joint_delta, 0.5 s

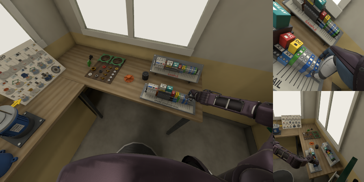R joints 72 63 -114 93 24 -35 92, 499 -336 58, 2 4 -100, 97 -26 1, 23, tips 13 13 104, 13 61 105, 6 37 53, -8 36 47, -18 35 43. Torso joints 717. Base. Camera 120 4 666, 56 5 -83, 8 -100 0

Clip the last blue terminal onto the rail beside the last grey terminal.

R473483505466485519514485t502516497i502484496m500500500r500499500l501499501 B500500500
